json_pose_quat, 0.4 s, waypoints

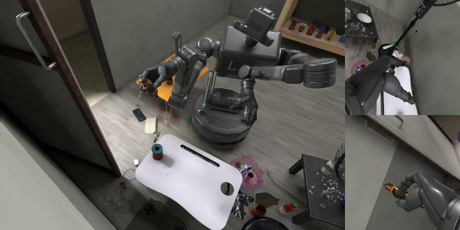R 655 -364 960, 100 4 2, 4 -96 -28, 28, tips 14 24 124, 23 67 125, 6 65 126, -10 42 56, -22 42 51. L 479 15 714, 77 -48 -41, -33 -86 38, 96, tips 15 12 123, 21 -106 124, 4 -106 125, -13 -107 122, -28 -104 102. Camera 1119 -167 1401, -62 -15 -77, -25 97 1
{"right": {"position": [0.655, -0.364, 0.960], "rotation": [0.115, -0.697, 0.084, -0.703], "gripper": 0.028, "thumb": [0.014, 0.024, 0.124], "index": [0.023, 0.067, 0.125], "middle": [0.006, 0.065, 0.126], "ring": [-0.010, 0.042, 0.056], "little": [-0.022, 0.042, 0.051]}, "left": {"position": [0.479, 0.015, 0.714], "rotation": [0.256, 0.839, -0.052, 0.477], "gripper": 0.096, "thumb": [0.015, 0.012, 0.123], "index": [0.021, -0.106, 0.124], "middle": [0.004, -0.106, 0.125], "ring": [-0.013, -0.107, 0.122], "little": [-0.028, -0.104, 0.102]}}

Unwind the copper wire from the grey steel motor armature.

{"right": {"position": [0.671, -0.351, 0.963], "rotation": [-0.028, -0.764, -0.116, -0.634], "gripper": 0.013, "thumb": [0.019, 0.057, 0.112], "index": [0.021, 0.051, 0.120], "middle": [0.005, 0.049, 0.118], "little": [-0.021, 0.041, 0.051]}}
